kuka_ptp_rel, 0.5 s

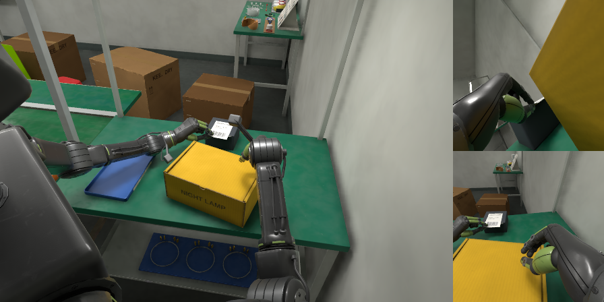R joints 52 5 -47 84 36 -64 53, 573 111 184, -4 57 -82, 98 16 7, 3, tips 15 38 124, 23 56 126, 6 56 125, -10 40 66, -21 39 60. L joints 31 37 -29 46 4 38 42, 665 378 81, 84 -27 -47, -44 14 -88, 0, tips 15 -42 123, 17 -52 125, 6 -44 67, -9 -40 59, -21 -40 54. Torso joints 443. Base. Camera 77 -323 716, 55 57 -62, 74 -67 4

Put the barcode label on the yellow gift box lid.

R: PTP_REL {A1 -0.04, A2 0.12, A3 0.03, A4 0.35, A5 -0.03, A6 -0.16, A7 0.11}
R: GRIP(2.9)
L: PTP_REL {A1 -1.53, A2 3.60, A3 0.67, A4 8.49, A5 0.82, A6 -5.75, A7 1.66}
L: GRIP(0.2)
L: SET_index({index_x 0.7, index_y 0.9, index_z 0.0})
L: SET_middle({middle_x 0.0, middle_y -0.1, middle_z -2.8})
L: SET_ring({ring_x -0.9, ring_y -1.7, ring_z -2.0})
L: SET_little({little_x -0.3, little_y -1.5, little_z -2.6})
